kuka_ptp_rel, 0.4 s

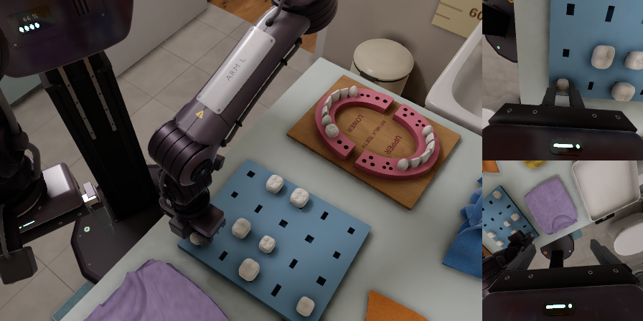R joints 133 21 -123 93 -74 39 155, 488 -133 331, 1 1 -100, 1 -100 -1, 110. L joints 87 22 -114 97 -65 -5 100, 417 58 39, 0 0 -100, 89 45 0, 23. Torso joints 792. Base. Camera 788 -42 831, -50 27 -82, 49 87 -1

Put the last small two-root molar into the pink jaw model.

R: PTP_REL {A1 0.02, A2 0.05, A3 0.02, A4 0.08, A5 0.00, A6 -0.02, A7 0.04}
L: PTP_REL {A1 2.29, A2 1.28, A3 1.97, A4 2.59, A5 -2.73, A6 1.44, A7 1.29}
L: GRIP(0.0)
